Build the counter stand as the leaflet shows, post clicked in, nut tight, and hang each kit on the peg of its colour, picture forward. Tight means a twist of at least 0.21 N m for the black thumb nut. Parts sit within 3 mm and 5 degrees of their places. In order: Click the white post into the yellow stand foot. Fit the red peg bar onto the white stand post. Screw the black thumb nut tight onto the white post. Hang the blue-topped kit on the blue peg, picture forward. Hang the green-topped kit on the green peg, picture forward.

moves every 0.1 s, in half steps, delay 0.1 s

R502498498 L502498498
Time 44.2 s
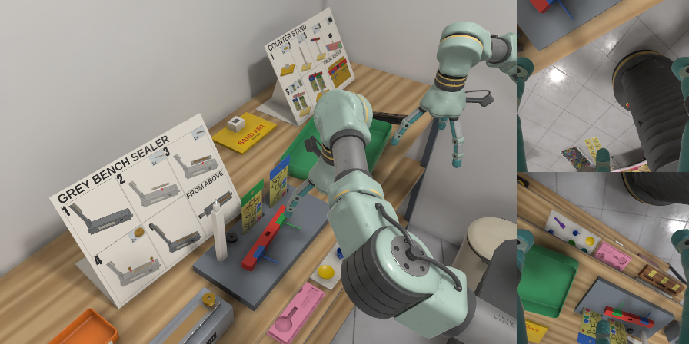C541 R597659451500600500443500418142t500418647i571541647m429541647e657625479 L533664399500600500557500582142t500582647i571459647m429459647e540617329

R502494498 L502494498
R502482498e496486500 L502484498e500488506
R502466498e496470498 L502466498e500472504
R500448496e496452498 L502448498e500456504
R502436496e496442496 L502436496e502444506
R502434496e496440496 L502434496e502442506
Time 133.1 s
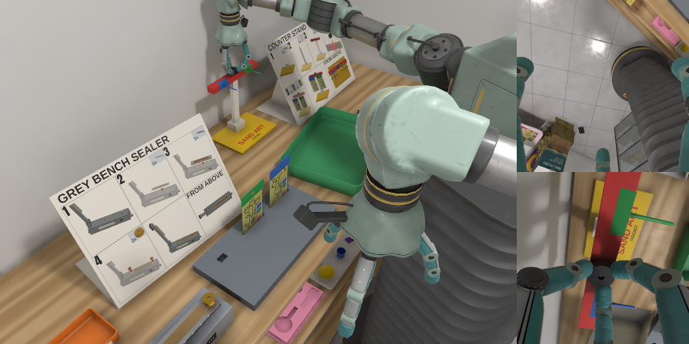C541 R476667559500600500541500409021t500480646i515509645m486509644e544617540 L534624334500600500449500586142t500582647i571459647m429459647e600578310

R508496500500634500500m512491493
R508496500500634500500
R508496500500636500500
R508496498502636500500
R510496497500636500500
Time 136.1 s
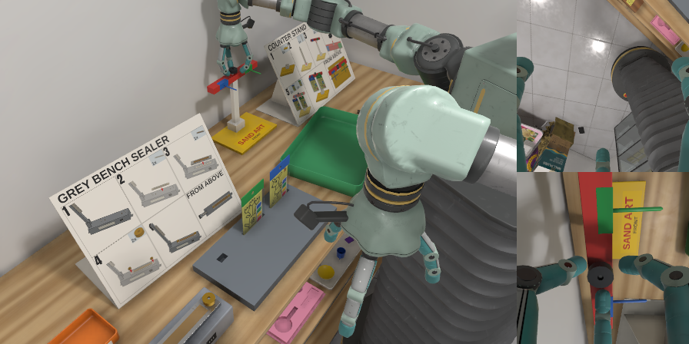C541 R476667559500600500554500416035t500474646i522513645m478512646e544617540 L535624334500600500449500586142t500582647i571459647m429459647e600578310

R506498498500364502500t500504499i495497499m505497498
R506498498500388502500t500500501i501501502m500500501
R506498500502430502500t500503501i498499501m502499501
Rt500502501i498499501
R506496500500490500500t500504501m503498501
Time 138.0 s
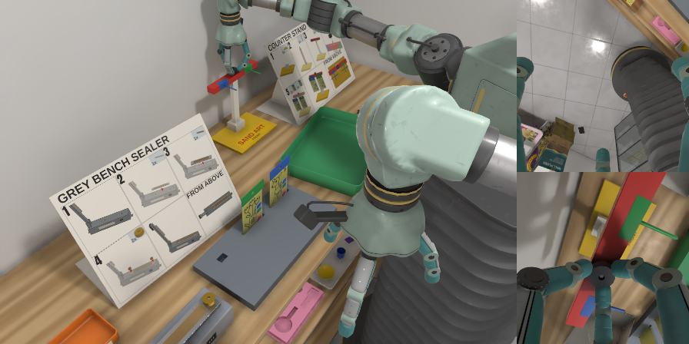C541 R476667559500600500557500418022t500479646i516509645m485509645e544617540 L534624334500600500449500586142t500582647i571459647m429459647e600578310

R508496498500636500500t500513494i484492491m515491491
R508496498500636500500t500514494i483492491m515490491
R508496498500636500500
R508496498500636500500
R508496498500636500500
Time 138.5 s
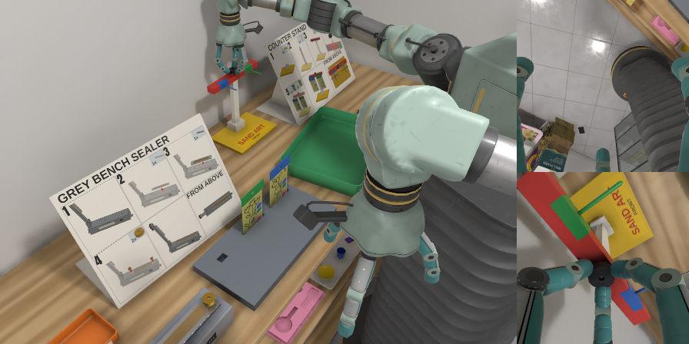C541 R476668559500600500474500404022t500480646i515509645m484509645e544617540 L534624334500600500449500586142t500582647i571459647m429459647e600578310

R508496498500636500500
R508496498500636500500
R508496498500636500500
R508496498500636500500m517489490
R510496495500636500500
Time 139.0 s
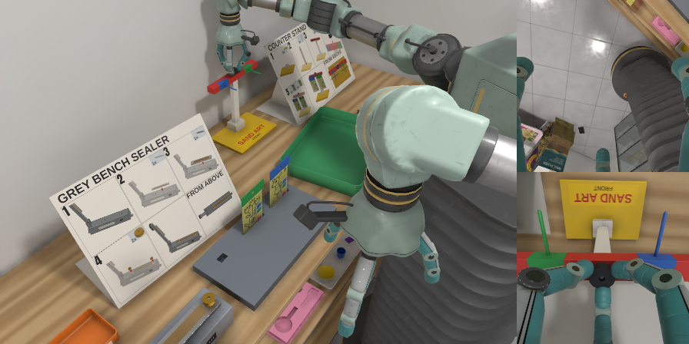C541 R476668559500600500405500468021t500480646i515510645m484509645e544617540 L534624334500600500449500586142t500582647i571459647m429459647e601578310

R510496495500636500500
R510496495500628500500t500509496i488493494m513491493
R508496496500592500500t500503499i496497498m504497498
R508496496500546500500t500499500i501500500m499500500
R508496496500478500500t500498500i501500500m498500500
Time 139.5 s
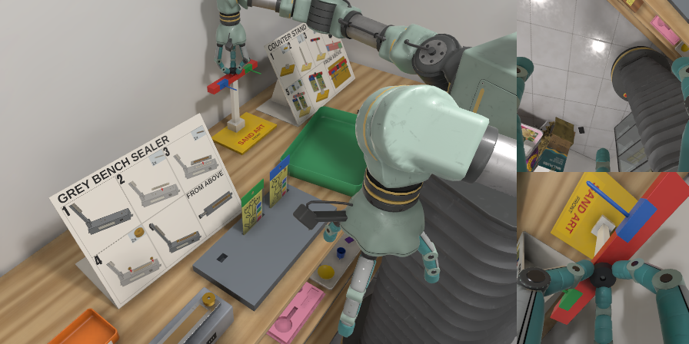C541 R476668559500600500419500558023t500480646i516511646m484511646e544617540 L534624334500600500449500586142t500582647i571459647m429459647e601578310

R508498498500422500500t500499500i499499500m500499500
R508498498500384500500t500498500i500500499m500499499
R506498498500368500500t500496500i503501499m498501499
R506498498500364500500t500494501i507503500m495503500
R506498498500364500500i508503500m495504500
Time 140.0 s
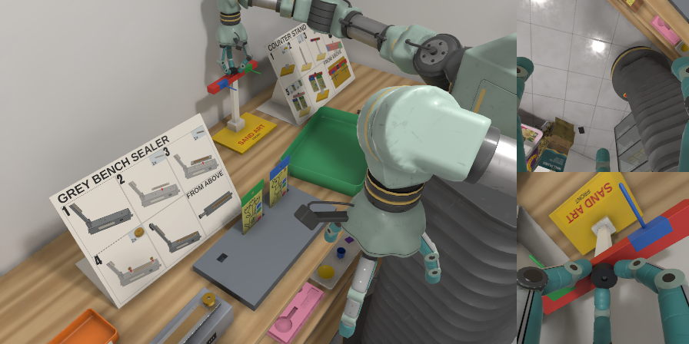C541 R476667559500600500401500511028t500478646i518512646m480510646e544617540 L535624334500600500449500586142t500582647i571459647m429459647e600578310

R506498498500364500500t500497500i505502501m496503501
R506498498500364500500t500498500m498501501
R506498498500364500500
R506498498500366500500
R506498500500366500500
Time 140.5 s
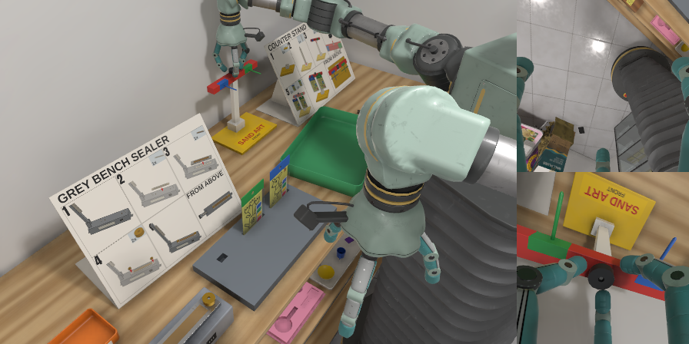C541 R476667559500600500443500418041t500472647i525514646m475514647e544617540 L535624334500600500449500586142t500582647i571459647m429459647e600578310

R506498500500366500500
R506496500500364500500
R506496498500364500500t500502500i498499500m502499500
R506496498500364500500t500504499i496497499m505497498
R506498498500364500500t500503500i498498500m503498500
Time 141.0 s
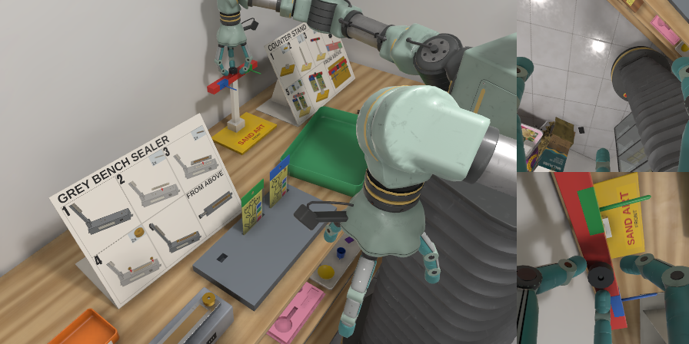C541 R476667559500600500536500407039t500473647i524514646m476514647e544617540 L534624334500600500449500586142t500582647i571459647m429459647e600578310

R506498498500364500500t500502499i497498499m503498499
R506498498500372500500t500507498i491495497m509495497
R506496498500408502500t500501500i498499500m502499500
Rt500506498i493496497m507496497
R506496498500482500500
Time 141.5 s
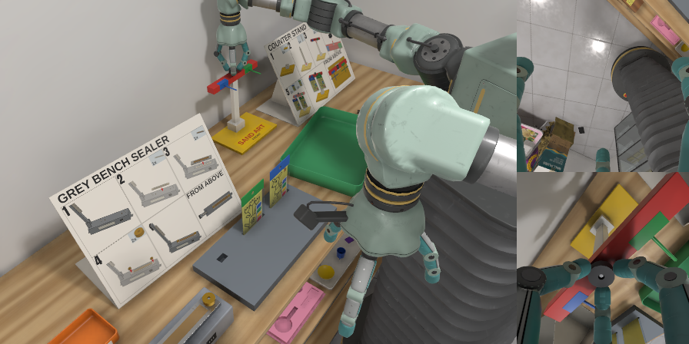C541 R476668559500600500593500462025t500477646i517510645m483509645e544617540 L534624334500600500449500586142t500582647i571459647m429459647e600578310

hold
Rt500507497i493496497m507497497
Ri492495496m508496496
Rt500509497i491494496m510495496
Ri490493496
Rt500509497
Rt500509496i490493495m510495495
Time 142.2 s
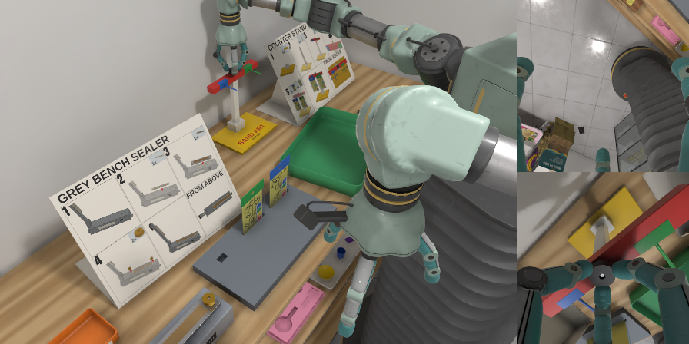C541 R476667559500600500595500469022t500479645i516510645m485508644e544617540 L534624334500600500449500586142t500582647i571459647m429459647e600578310

Rt500510496i489493494
Rm511494494
R506498498500522502500i488492494
R506498498500564502500t500511495i488492493m512494493
R506498500500602500500
R506498500500624500500i487492493
R506498500500632500500t500512495m512493494
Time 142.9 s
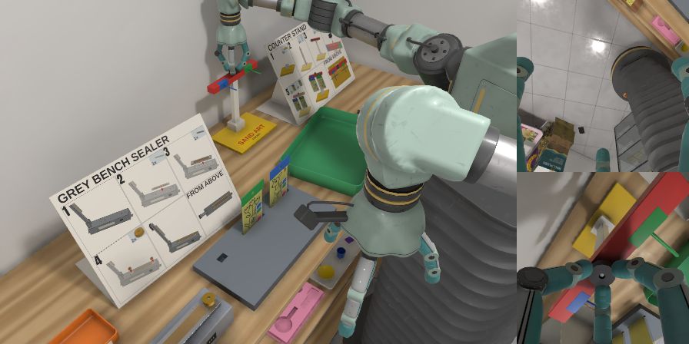C541 R476668559500600500583500444022t500480645i516509645m485508644e544617540 L535624334500600500449500586142t500582647i571459647m429459647e600578310

R508496500500634500500t500512494i486492492m513493493
R508496500500636500500
R508498498500636500500
R510496497500636500500
R510496497500636500500
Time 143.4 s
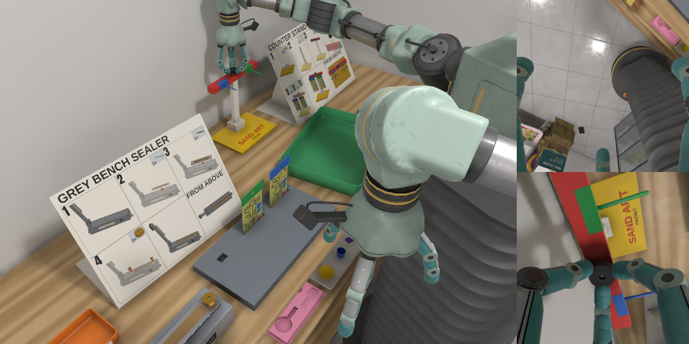C541 R476668559500600500502500400021t500480645i516510644m485508644e544617540 L534625334500600500449500586142t500582647i571459647m429459647e600578310

R510496497500636500500
R510498497500636500500
R510498495500634500500t500511495i488490492m515493492
R510498495500634500500
R510496495500634500500
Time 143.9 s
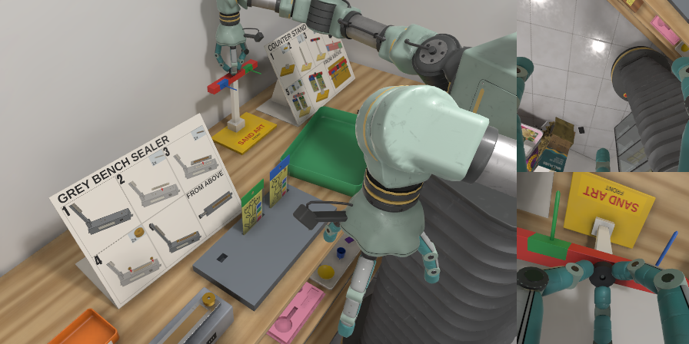C541 R476668559500600500419500442021t500481645i515510644m484509644e544617540 L534624334500600500449500586142t500582647i571459647m429459647e601578310

R508498496500636500500
R508498496500636500500
R508498496500636502500
R510496493500612502500t500505498i493494497m507495497
R510496493498572502500t500499500i499500500m500499500
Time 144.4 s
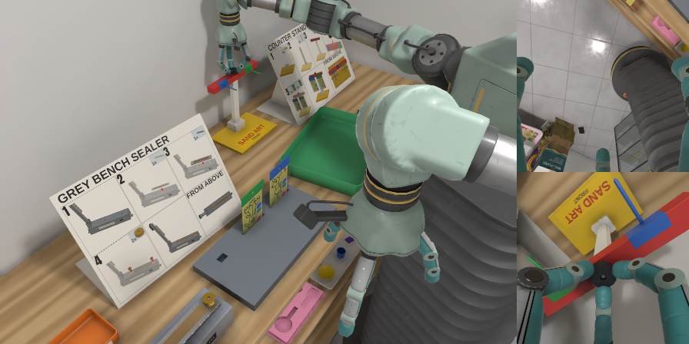C541 R476668560500600501410500543022t500481645i516510644m485510644e544617540 L534624334500600500449500586142t500582647i571459647m429459647e601578310

R508496494498510500500t500498500i501501500m499501500
R508498494498446500500m499500500
R506498496500400500500
R506498496500376500500t500498500i501500499m500500499
R506498496500368500500t500497500i503500500m499502499
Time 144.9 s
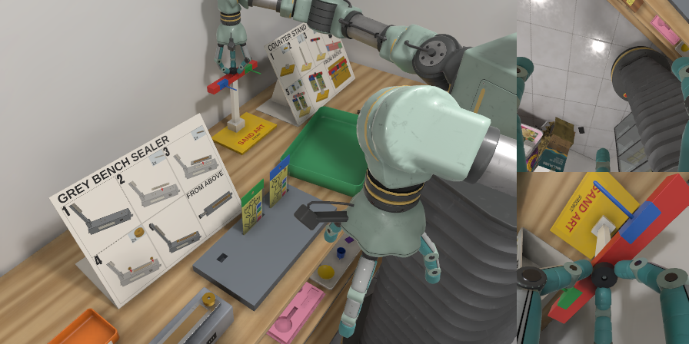C541 R476667559500600500404500529027t500479645i518512645m481510645e544617540 L535624333500600500449500586142t500582647i571459647m429459647e600578310

R506500496500366500500
R506498498500364500500t500499500i501500500
R506498498500364500500
R506496498500364500500
R508498498500364500500t500499501i501501501m498501501
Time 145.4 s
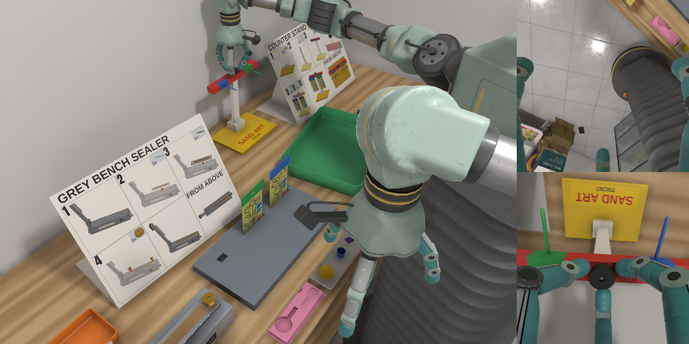C541 R476668559500600500416500446031t500476645i520512645m480512645e544617540 L535624334500600500449500586142t500582647i571459647m429459647e600578310

R506498500500366500500t500497501i503501501m497501501
R506498500500366502500t500497501m496501501
R506498500500366502500t500497501i503501501m497501501
R506496498500364502500m498501501
R506496498500364500500t500501500i499499500m501499500
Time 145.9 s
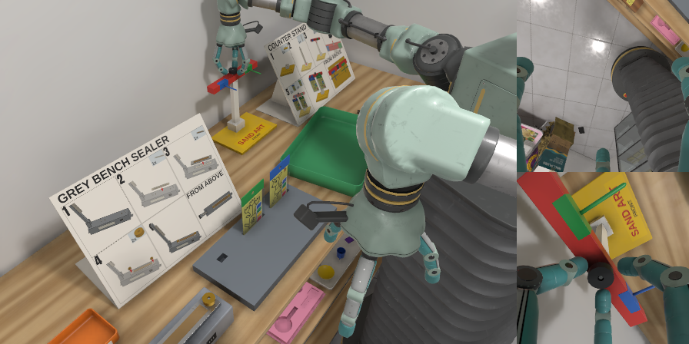C541 R476668559500600500507500400038t500473646i523513646m477513646e544617540 L534624334500600500449500586142t500582647i571459647m429459647e600578310

R506496498500366500500t500506498i493496498m507496498
R506498498500366500500t500501500i501500500m500500501
R506498498502366500500t500504499i495497499m505497499
R506498498500388502500t500500501i501500501m499500501
R506496500500428502500t500503499i495497499m505497498
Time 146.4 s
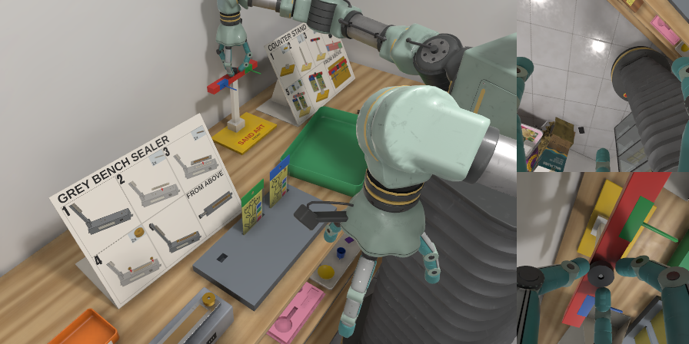C541 R476668559500600500581500441032t500476646i521512645m479512646e544617540 L534624334500600500449500586142t500582647i571459647m429459647e600578310

Rt500508497i489494495m511494495
Rt500501500i499500500m501499500
R506498498t500504499i496498499m503498499
Rt500508497i491494496m508495496
R506498498t500511496i488492494m512493494
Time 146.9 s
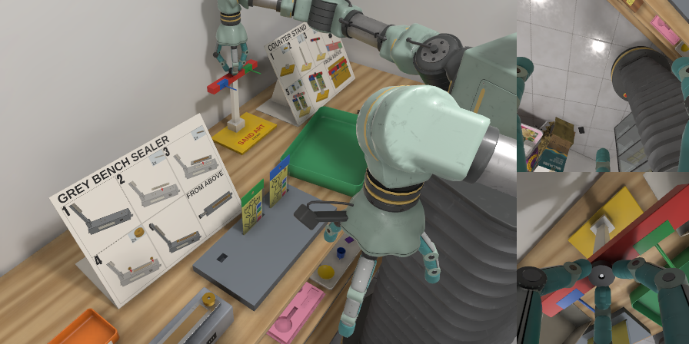C541 R476668559500600500595500469024t500478645i517510645m484509645e544617540 L535624334500600500449500586142t500582647i571459647m429459647e600578310

Rt500512495i487492493m512493494
Ri487492493m512493494
Ri487491493
Rt500512495m512492494
hold
R506498498500508500500t500515493i483488490m516490491
R506498498500544500500t500518491i480486487m519488488
R506500498500586500500i479486486m520487487
R506502498500620500500t500519490m519487487
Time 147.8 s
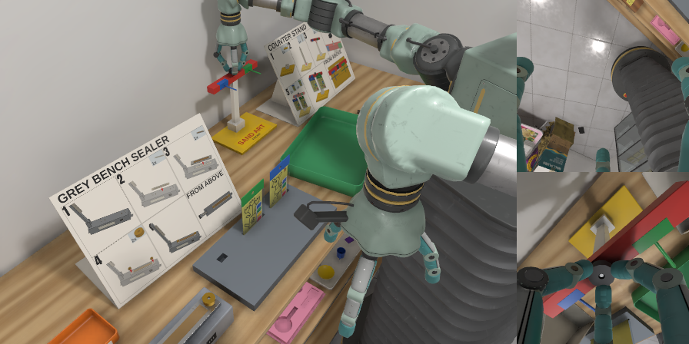C541 R476668559500600500593500463020t500480645i516509645m486509644e544617540 L535624334500600500449500586142t500582647i571459647m429459647e600578310

R506506500500634500500
R506508500500638500500
R506510500500638500500
R506512500500638498500
R506512500500638498500
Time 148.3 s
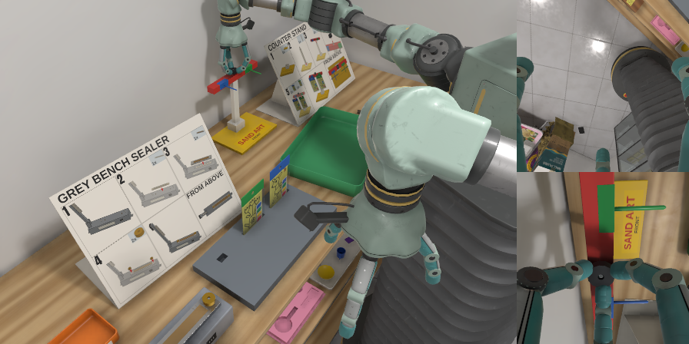C541 R476668559499600500528501404020t500480645i515509644m486508644e545617540 L535624333500600500449500586142t500582647i571459647m429459647e600578310

R506512500498638498500t500519491i481486488
R508512498498636498500
R508512498498622498500
R508512498500606498500
R508512498500592498500t500518491i480487487m521487486
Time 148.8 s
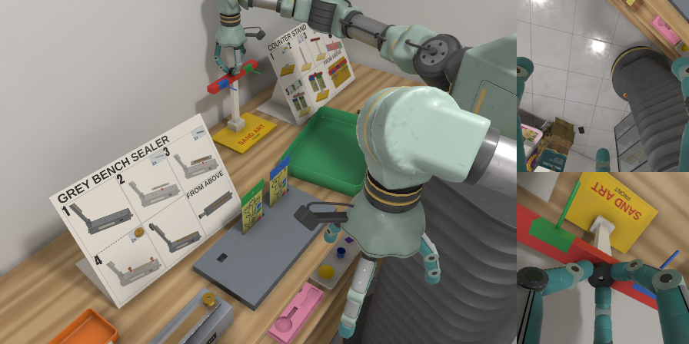C541 R476668559499600500431500428020t500481645i514510644m485509644e544617540 L534625333500600500449500586142t500582647i571459647m429459647e600578310

R508512496500582498500
R508512496498558498500
R508512496498532498500
hold
hold
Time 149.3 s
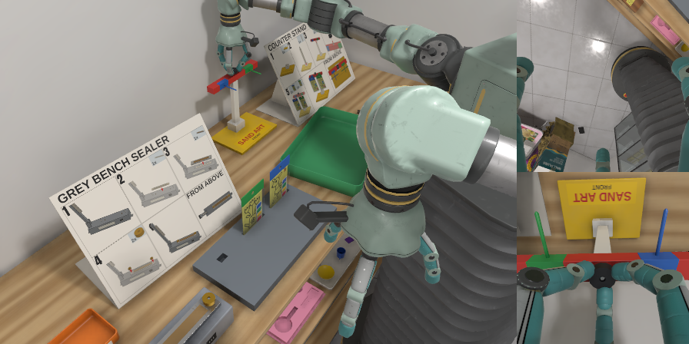C541 R476668559499600500406499465020t500482644i514511644m486511644e544617540 L535624334500600500449500586142t500582647i571459647m429459647e600578310

hold
R508512496500514498500
R508512496500528498500
R508510496500540498500
R508510496498542498500
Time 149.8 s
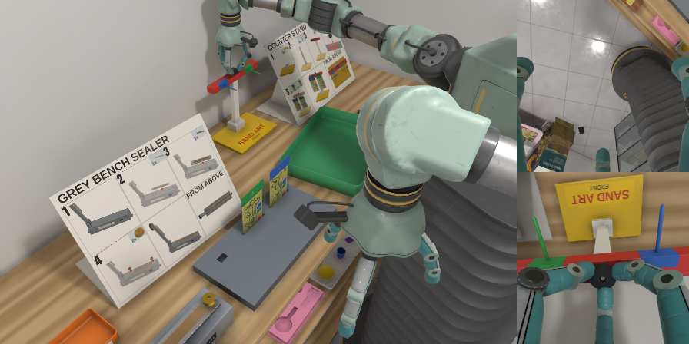C541 R476668559499600501404499471020t500482644i514511644m486511644e544617540 L535624333500600500449500586142t500582647i571459647m429459647e600578310

R508512494498544498500
R508512494498544498500
R508510494500544498500
R508510494500544498500
R506510494500544498500
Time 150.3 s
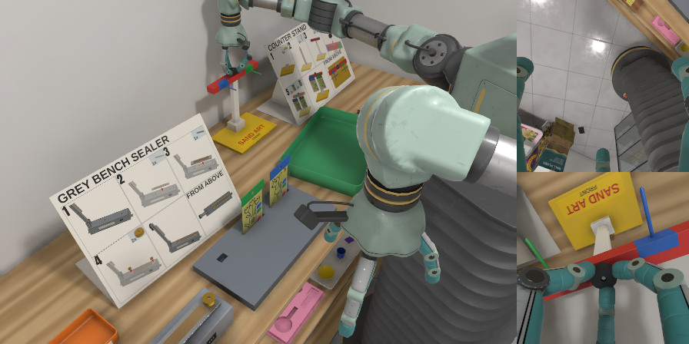C541 R476668560499600500400499502020t500483644i516510644m488513643e545617540 L535624334500600500449500586142t500582647i571459647m429459647e600578310

R506510494498542498500
R506510494498530498500
Ri476489486m516482488
R505510492
hold
